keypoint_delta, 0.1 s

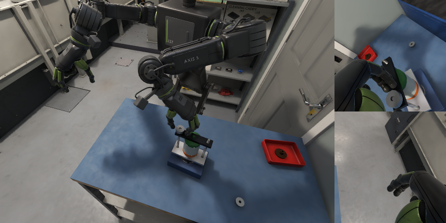R -312 369 467, 0 100 1, -85 1 -53, 75, tips 15 2 125, 24 92 126, 6 91 126, -10 40 66, -22 39 59. L 55 436 323, 1 100 1, -94 0 35, 37, tips 15 -21 124, 24 -73 125, 6 -73 125, -10 -40 66, -21 -39 59. Base. Camera 639, 2 74 67, 100 -2 0

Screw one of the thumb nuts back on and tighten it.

R499500500497501497505501502t500500500i500500500m500501500r500500500l500500500 L499501499497499502505499498t499500500i500500500m500500500r500500500l501500500 B500500500
